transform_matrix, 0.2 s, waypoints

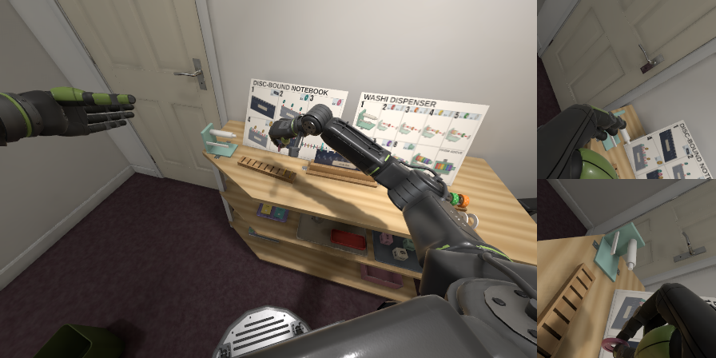R 638 -197 135, 40 -16 -90, 65 75 15, 0, tips 15 40 124, 17 54 125, 6 44 65, -10 40 57, -22 40 52. L 522 171 389, 39 -90 -20, -83 -43 34, 96, tips 15 12 123, 21 -106 124, 4 -106 125, -13 -107 122, -28 -104 102. Base. Camera 100 -19 545, 66 -17 -73, -24 -97 0
right matrix: -0.652 0.647 0.396 0.638 0.643 0.748 -0.164 -0.197 -0.402 0.148 -0.904 0.135; gripper: 0.000; thumb: 0.015 0.040 0.124; index: 0.017 0.054 0.125; middle: 0.006 0.044 0.065; ring: -0.010 0.040 0.057; little: -0.022 0.040 0.052
left matrix: 0.397 -0.832 0.387 0.522 -0.033 -0.434 -0.900 0.171 0.917 0.345 -0.200 0.389; gripper: 0.096; thumb: 0.015 0.012 0.123; index: 0.021 -0.106 0.124; middle: 0.004 -0.106 0.125; ring: -0.013 -0.107 0.122; little: -0.028 -0.104 0.102
base: 0.000 0.000 0.000

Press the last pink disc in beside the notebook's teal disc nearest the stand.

right matrix: -0.686 0.625 0.373 0.625 0.629 0.767 -0.127 -0.243 -0.365 0.147 -0.919 0.159; thumb: 0.018 0.064 0.113; index: 0.021 0.030 0.113; middle: 0.006 0.044 0.063; ring: -0.010 0.041 0.057; little: -0.021 0.041 0.051
left matrix: 0.398 -0.832 0.387 0.522 -0.034 -0.435 -0.900 0.172 0.917 0.345 -0.202 0.389
